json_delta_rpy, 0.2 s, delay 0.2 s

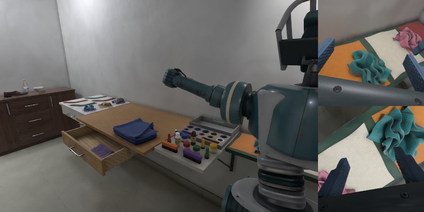R 376 -2 1007, 13 24 -96, 28 92 27, 72. L 391 232 1110, 71 -59 -38, -64 -77 0, 110. Base. Camera -664 7 1403, 71 64 -29, 66 -75 -1

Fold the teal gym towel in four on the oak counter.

{"right": {"position": {"x": 0.9, "y": 2.2, "z": -14.0}, "rotation": {"roll": 2.1, "pitch": -0.6, "yaw": -2.9}, "grip": 0.56}}
